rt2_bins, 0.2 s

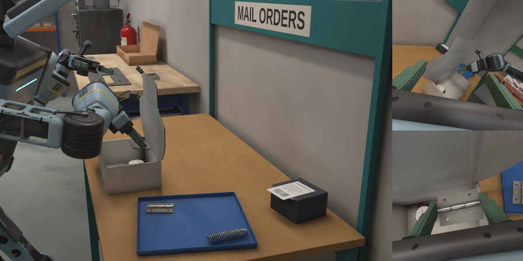R 478 64 954, 57 18 -80, 30 -95 0, 75. L 288 413 1130, 72 -69 -7, -64 -70 32, 110. Base. Camera 652 -1312 1421, 0 95 -30, 100 -1 -1

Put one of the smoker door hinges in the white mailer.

0 124 143 119 128 128 128 125 128 128 128 128 128 128 0 128 128 128
